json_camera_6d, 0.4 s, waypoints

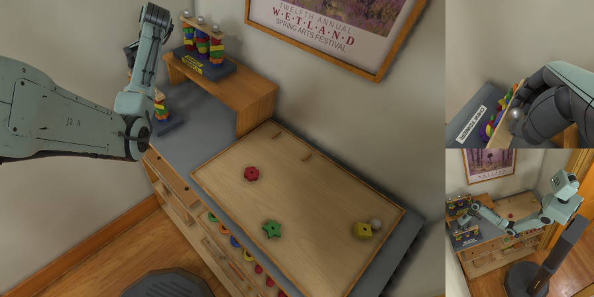R -283 -256 870, -2 63 77, -70 -56 44, 18, tips 19 38 148, 31 76 150, 8 75 149, -13 49 71. Base. Camera 678, 0 -64 -76
{"arm": {"position": [-0.283, -0.256, 0.870], "rotation": [-0.714, 0.534, -0.453, -0.700, -0.560, 0.444], "gripper": 0.018, "thumb": [0.019, 0.038, 0.148], "index": [0.031, 0.076, 0.150], "middle": [0.008, 0.075, 0.149], "ring": [-0.013, 0.049, 0.071]}, "base": [0.000, 0.000, 0.000]}

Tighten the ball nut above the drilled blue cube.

{"arm": {"position": [-0.285, -0.255, 0.871], "rotation": [-0.985, 0.134, -0.112, -0.175, -0.767, 0.617], "gripper": 0.003, "thumb": [0.021, 0.054, 0.143], "index": [0.030, 0.068, 0.147], "middle": [0.007, 0.069, 0.147], "ring": [-0.014, 0.050, 0.068]}, "base": [0.000, 0.000, 0.000]}
